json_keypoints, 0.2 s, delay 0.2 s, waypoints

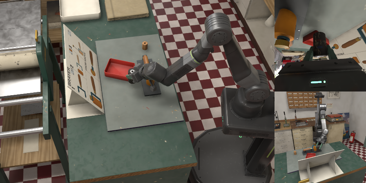R 663 -71 124, 54 -47 -70, 66 75 0, 44. Base. Camera 534 1076 1492, 5 -60 -80, -99 -10 1
{"arm": {"points": [598.3, -14.2, 207.6, 642.1, -94.8, 123.9, 684.1, -46.6, 123.9]}, "base": [0.0, 0.0, 0.000]}

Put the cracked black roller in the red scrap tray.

{"arm": {"points": [656.8, -86.8, 212.9, 704.1, -163.4, 129.1, 739.4, -122.4, 129.1]}, "base": [0.0, -0.1, 0.000]}
